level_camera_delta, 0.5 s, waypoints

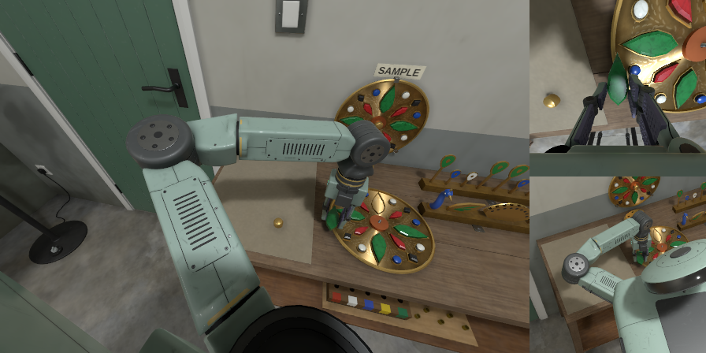R 193 471 322, 0 100 -1, 93 0 -38, 34. Base. Camera 1308, 0 70 72, 100 0 0

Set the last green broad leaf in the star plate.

R627500555501500499493 B500500500
